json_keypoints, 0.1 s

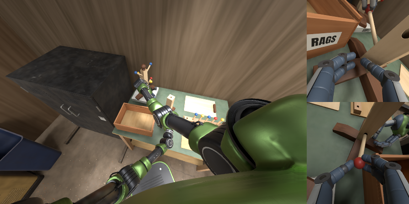R 621 -245 134, -55 -33 -77, -79 50 35, 14, tips 0 -15 144, 12 16 146, -12 16 146. L 467 -272 62, 91 -10 -40, 10 -89 45, 10, tips 0 14 145, 12 -13 147, -12 -12 147. Camera 100 -26 882, 56 -22 -80, -36 -93 0
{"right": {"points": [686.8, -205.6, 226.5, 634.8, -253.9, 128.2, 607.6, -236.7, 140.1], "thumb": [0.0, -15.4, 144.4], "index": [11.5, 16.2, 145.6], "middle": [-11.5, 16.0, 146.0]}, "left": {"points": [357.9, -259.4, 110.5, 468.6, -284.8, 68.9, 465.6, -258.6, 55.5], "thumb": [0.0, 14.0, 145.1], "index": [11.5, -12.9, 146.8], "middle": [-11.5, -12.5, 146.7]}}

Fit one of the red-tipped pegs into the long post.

{"right": {"points": [680.1, -211.2, 221.9, 621.6, -255.6, 126.4, 605.8, -245.6, 133.5], "thumb": [0.0, 6.5, 134.4], "index": [11.5, -1.5, 138.7], "middle": [-11.5, -3.7, 138.1]}, "left": {"points": [357.6, -257.0, 101.2, 468.4, -285.8, 60.7, 464.5, -253.1, 43.8], "thumb": [0.0, 14.2, 145.2], "index": [11.5, -12.8, 146.2], "middle": [-11.5, -27.1, 150.4]}}
